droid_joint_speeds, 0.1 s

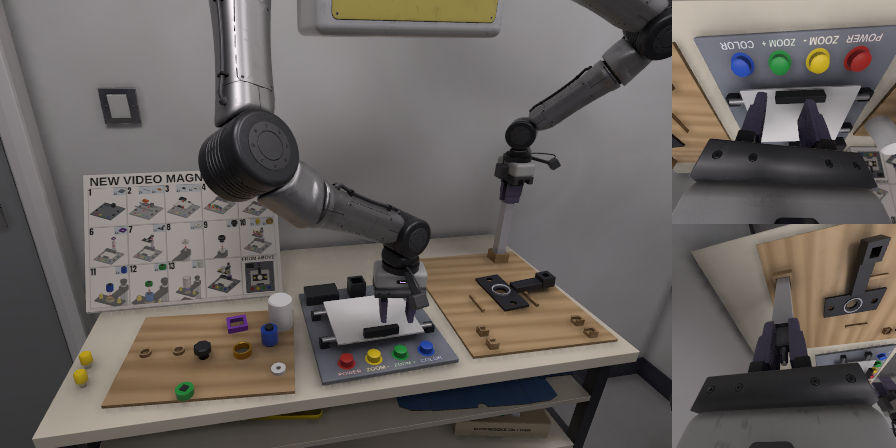R joints -19 73 -42 111 38 -47 -38, 182 -438 201, 0 0 -100, -100 8 0, 14. L joints -38 8 -58 87 -32 -63 55, -98 -1 97, 0 0 -100, 26 97 0, 41. Torso joints 650. Base. Camera -713 288 584, 88 -24 -41, -25 -97 1

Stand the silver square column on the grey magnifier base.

[-0.09, 0.28, 0.06, 0.34, 0.02, -0.04, 0.22, 0.95, 0.16, 0.49, -0.04, 0.45, 0.43, -0.10, -0.73, 0.38, 0.000, 0.000, 0.000, 0.00]
